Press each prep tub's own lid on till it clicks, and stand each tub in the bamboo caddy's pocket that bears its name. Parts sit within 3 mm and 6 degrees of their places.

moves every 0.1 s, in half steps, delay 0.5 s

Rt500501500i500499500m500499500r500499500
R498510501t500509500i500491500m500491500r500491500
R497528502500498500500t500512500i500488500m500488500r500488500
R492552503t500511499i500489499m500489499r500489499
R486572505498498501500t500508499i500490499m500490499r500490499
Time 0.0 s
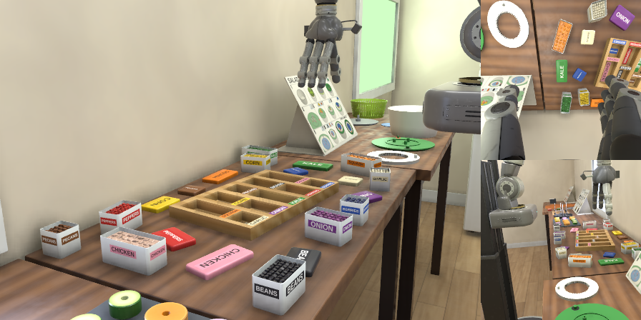C513 R562520588500600500445500417152t500408676i530590678m500590678r470590678e608401516

R485584506498496501500t500507500i500489500m500489500r500489500
R486588508501496502500t500506500i500488500m500488500r500488500
R488590507501496502500t500507500i500488500m500488500r500488500
R486590505501496502500t500507499i500488500m500488500r500488500
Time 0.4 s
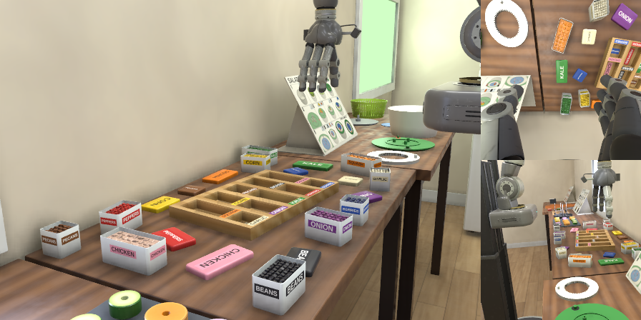C513 R561526588500600500445500416136t500419676i530578678m500578678r470578678e605403519

R486588505501496502500t500508499i500488500m500488500r500488500
R486586505498496501500t500509499i500488500m500488500r500488500
R491574504t500510500i500488500m500488500r500488500
R492554503501498502500t500510500i500488500m500488500r500488500e475530523
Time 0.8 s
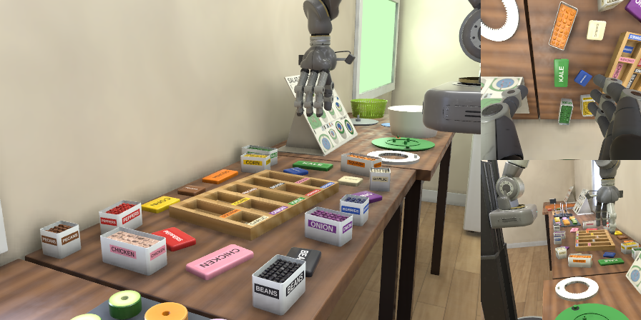C513 R558546590500600499448499415115t500426676i530564678m500564678r470564678e595410528

R497532500t500511500i500495500m500495500r500495500e485516511
Rt500511500i500495500m500495500r500495500e495506504
Rt500511500
Rt500512500
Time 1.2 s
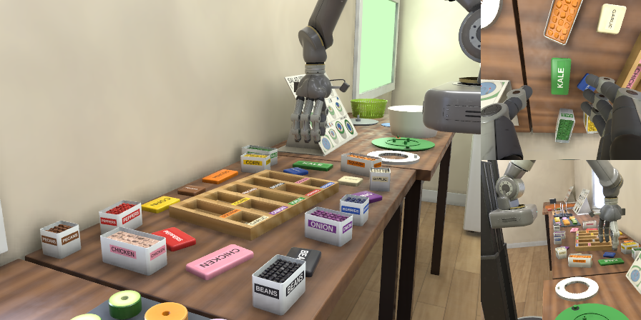C513 R555565591500600498450498413091t500436676i530550678m500550678r470550678e587419538

R500500500t500511499i500493499m500493499r500493499
Rt500503500i500499500m500499500r500499500
Rt500508499i500496500m500496500r500496500
R500518500t500501500i500502500m500502500r500502500
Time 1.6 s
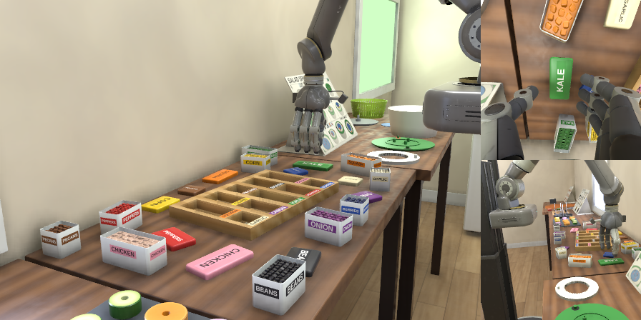C513 R554569591499600499451498413072t500448676i530543678m500543678r470543678e585422540

R500546500i500502500m500502500r500502500
R498558501
R498556501
R500542500
